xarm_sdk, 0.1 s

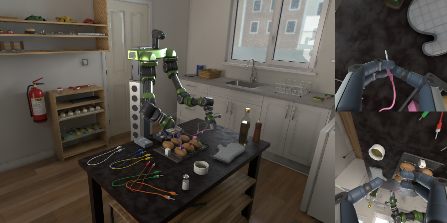R 528 -725 992, 28 44 -85, -96 10 -26, 34, tips 0 -26 129, 12 25 131, -12 25 131. L 654 -192 848, 32 19 -93, 14 -98 -15, 0, tips 0 7 128, 12 -1 127, -12 -13 131. Base. Camera 954 -1832 1549, -38 87 -32, 91 40 2
right.set_servo_cartesian([527.9, -725.5, 992.4, -163.0, 26.9, -88.0])
right.set_gripper_position(227)
right.move_thumb(0.0, -25.9, 129.1)
right.move_index(11.5, 24.7, 130.5)
right.move_middle(-11.5, 24.9, 130.7)
left.set_servo_cartesian([653.7, -192.2, 848.4, -171.1, -20.1, 5.3])
left.set_gripper_position(0)
left.move_thumb(0.0, 6.9, 128.0)
left.move_index(11.5, -1.5, 127.3)
left.move_middle(-11.5, -12.8, 131.4)
base.move(0.0, 0.0, 0.0)

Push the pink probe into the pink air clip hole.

right.set_servo_cartesian([527.8, -725.5, 992.4, -163.1, 26.9, -88.0])
right.set_gripper_position(224)
right.move_thumb(0.0, -25.2, 129.0)
right.move_index(11.5, 25.2, 131.0)
right.move_middle(-11.5, 25.7, 130.8)
left.set_servo_cartesian([633.0, -208.9, 852.8, -175.8, -10.6, 9.6])
left.move_thumb(0.0, 0.6, 124.5)
left.move_index(11.5, 0.2, 126.0)
left.move_middle(-11.5, 0.2, 123.4)
base.move(0.0, -0.1, 0.0)
